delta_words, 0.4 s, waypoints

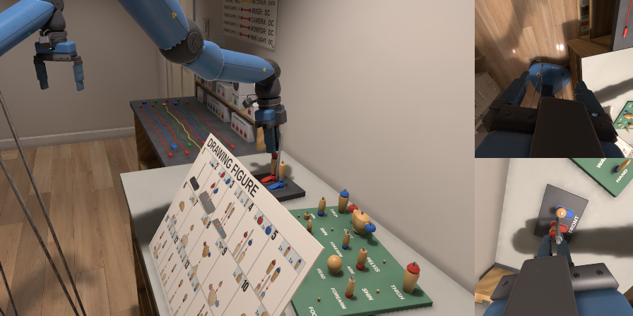R 119 420 1013, 14 99 -9, -57 0 -82, 15. L -505 264 1070, 0 100 0, 100 0 -1, 94. Base. Camera 1325, 1 41 91, 100 -3 0

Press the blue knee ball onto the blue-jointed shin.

R left 3 up 17 near 3 tipaway 0 L right 0 B500500500
